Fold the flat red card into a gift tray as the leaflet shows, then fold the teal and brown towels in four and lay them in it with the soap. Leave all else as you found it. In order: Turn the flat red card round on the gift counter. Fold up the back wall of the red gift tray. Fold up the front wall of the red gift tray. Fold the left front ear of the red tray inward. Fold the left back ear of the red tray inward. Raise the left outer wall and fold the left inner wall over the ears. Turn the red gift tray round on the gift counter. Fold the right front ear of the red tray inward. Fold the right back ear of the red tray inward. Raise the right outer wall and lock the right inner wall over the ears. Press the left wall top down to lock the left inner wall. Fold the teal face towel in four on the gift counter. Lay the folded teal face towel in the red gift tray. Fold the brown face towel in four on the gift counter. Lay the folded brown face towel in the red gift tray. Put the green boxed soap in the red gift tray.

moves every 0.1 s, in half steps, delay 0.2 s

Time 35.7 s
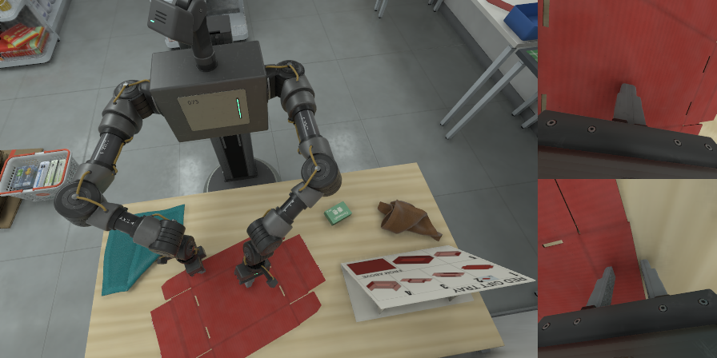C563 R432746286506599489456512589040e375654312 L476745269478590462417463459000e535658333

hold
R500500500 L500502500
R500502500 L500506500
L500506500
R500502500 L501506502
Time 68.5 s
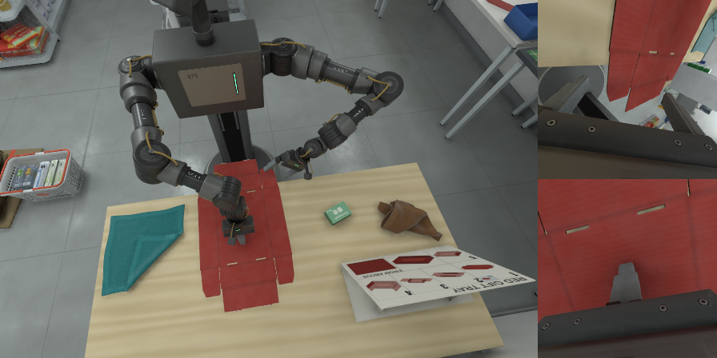C563 R470747308505595468401500485000e413659346 L502737378430571490430429490109e598664418

R495514524
R497514525
R495514526
R495514524
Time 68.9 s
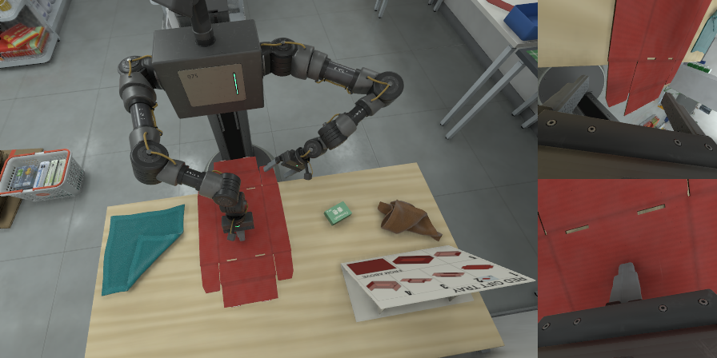C563 R469747312505595468401500485000e411658345 L502737378430571490430429490109e598664418

R494514522
R495514524e503500500
R495514524
R496514521
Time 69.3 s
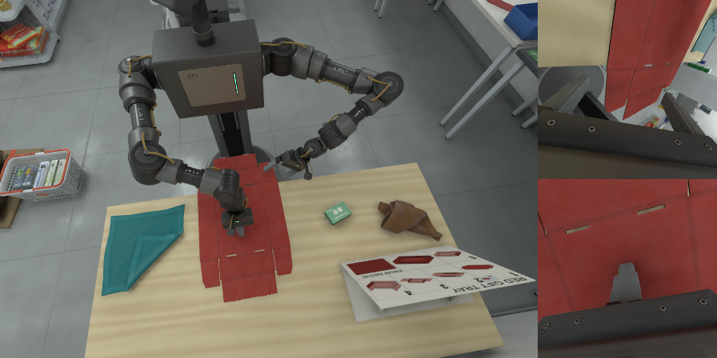C563 R469747316505595468401500485000e410658345 L502737378430571490430429490109e598664418

R496514518
R497514515
R497514515
hold
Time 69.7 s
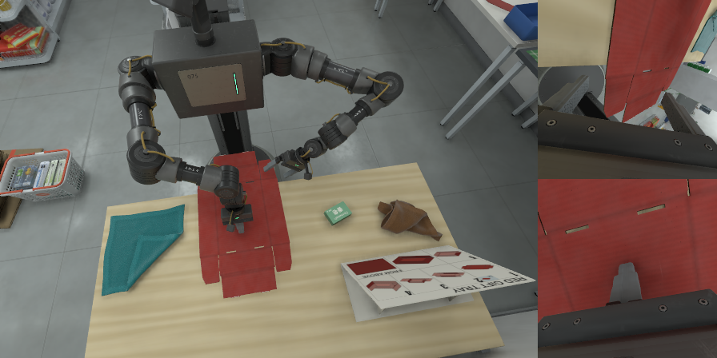C563 R468747319505595468401500485000e410657345 L502737378430571490430429490109e598664419

hold
hold
R498516504 L494508495
L488514491
R500518503 L486516488
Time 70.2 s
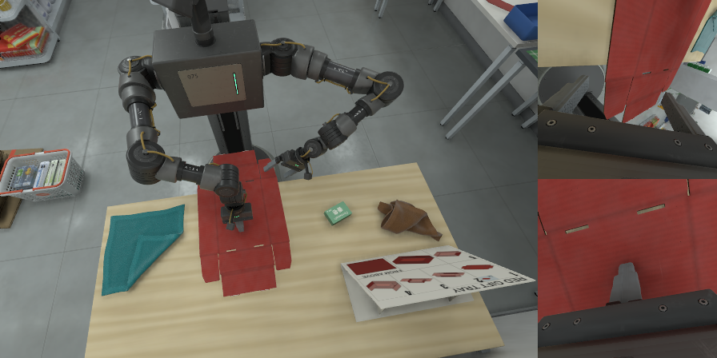C563 R468747320505595468401500485000e409657344 L502737378430571490430429490109e598664418

L487514487
R500520503 L487516487
L489516488
L486510491
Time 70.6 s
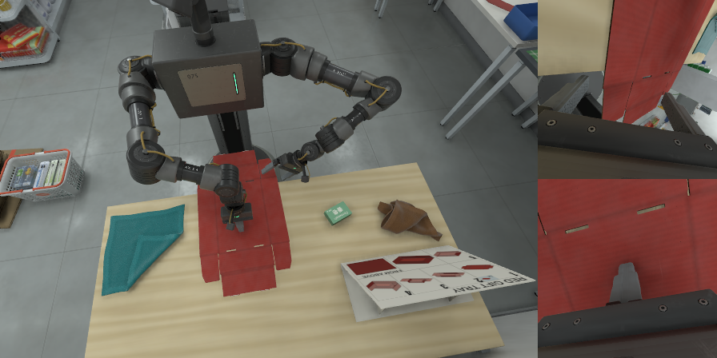C563 R468747320505595468401500485000e409657345 L499740376430571490430429490109e596666415

L485504494e491498482
L484500495
L484500495
L484500495
